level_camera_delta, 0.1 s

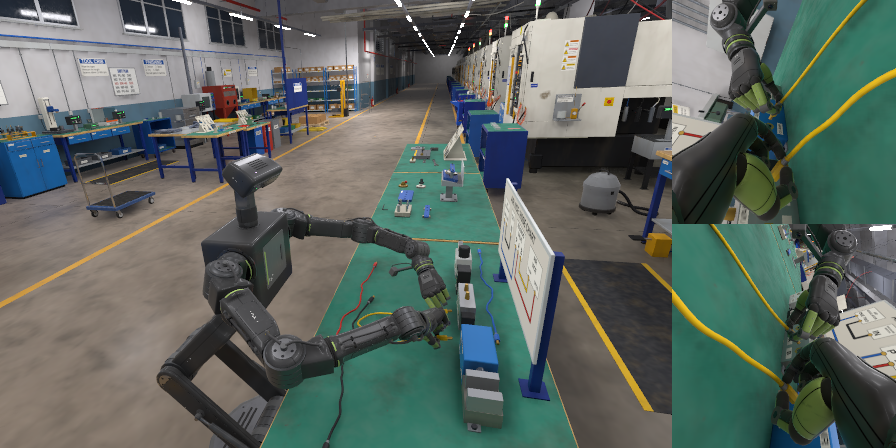R 257 703 890, 54 84 8, 23 -24 94, 3, tips 17 33 107, 18 58 107, 6 45 63, -10 43 56, -22 42 51. L 290 703 1007, 43 84 -33, 25 24 94, 3, tips 18 -33 107, 18 -58 108, 6 -45 62, -10 -43 56, -22 -42 51. Base. Camera 743, -2 36 93, 100 5 0

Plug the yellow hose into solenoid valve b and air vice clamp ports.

R509505499500500500497t501505498i501494496m500499501r500500500l501499501 L509507497500500500497t501493497i502507496m500500500r500501500l501501501 B500500500
